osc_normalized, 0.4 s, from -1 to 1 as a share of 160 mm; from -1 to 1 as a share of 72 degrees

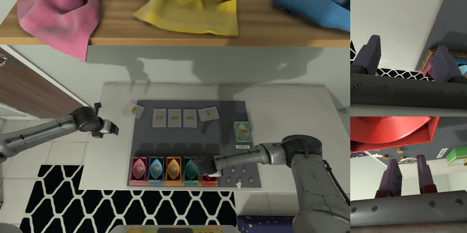R 237 -223 93, 2 -56 -83, 100 5 0, 27. L 392 335 167, 0 0 -100, -1 -100 0, 81. Base. Head 0 69. Camera 216 0 822, 36 0 -93, 0 -100 0

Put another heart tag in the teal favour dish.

[-0.091, 0.580, -0.001, -0.076, -0.003, -0.012, 0.49, 0.000, 0.000, 0.000, 0.000, 0.000, 0.000, -0.71, 0.000, 0.000, 0.000, 0.000, 0.000]
